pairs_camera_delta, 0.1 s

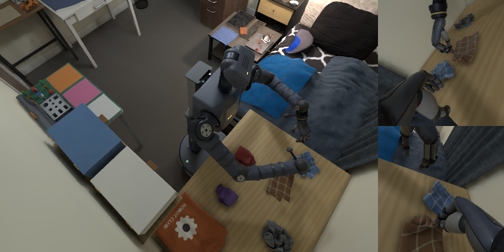R 652 259 1237, -8 48 87, 93 -28 23, 0, tips 14 42 125, 21 48 125, 6 50 127, -13 47 122, -27 49 109. L 698 68 1309, 5 48 87, -29 -83 48, 46, tips 15 -16 124, 21 -77 125, 4 -77 125, -12 -78 121, -28 -80 109. Base. Camera 1310, -3 -44 -90

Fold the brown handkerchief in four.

R: position x=-5 y=-12 z=-27 rotation rx=+1.3 ry=+3.9 rz=+1.5 grip=+1 thumb thumb_x=+6 thumb_y=+39 thumb_z=-19 index index_x=-3 index_y=-19 index_z=-10 middle middle_x=-1 middle_y=-13 middle_z=-7 ring ring_x=+0 ring_y=+0 ring_z=+0 little little_x=+0 little_y=+0 little_z=+0 | L: position x=+0 y=+0 z=+0 grip=+1 thumb thumb_x=+0 thumb_y=+0 thumb_z=+0 index index_x=+0 index_y=-1 index_z=+0 middle middle_x=+0 middle_y=+0 middle_z=+0 ring ring_x=+0 ring_y=+0 ring_z=+0 little little_x=+0 little_y=+0 little_z=+0 | base forward=+0 left=+0 turn_left=+0.0
